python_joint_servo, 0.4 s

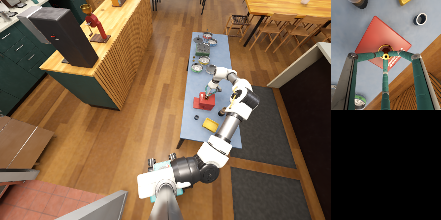R joints -53 137 0 59 -27 62 83, 598 -555 172, 0 0 -100, 29 96 0, 14, tips 0 -13 198, 11 7 199, -12 5 199. Torso joints 380. Base. Camera 60 -25 1086, 45 -10 -89, -21 -98 0
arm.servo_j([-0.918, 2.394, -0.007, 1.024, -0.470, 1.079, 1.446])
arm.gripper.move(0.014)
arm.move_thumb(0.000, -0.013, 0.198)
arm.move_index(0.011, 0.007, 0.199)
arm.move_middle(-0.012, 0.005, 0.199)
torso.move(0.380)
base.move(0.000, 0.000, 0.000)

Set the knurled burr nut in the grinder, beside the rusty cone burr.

arm.servo_j([-0.939, 2.327, 0.141, 1.000, -0.628, 1.129, 0.549])
arm.gripper.move(0.000)
arm.move_thumb(0.000, -0.007, 0.197)
arm.move_index(0.002, 0.001, 0.196)
arm.move_middle(-0.001, 0.002, 0.195)
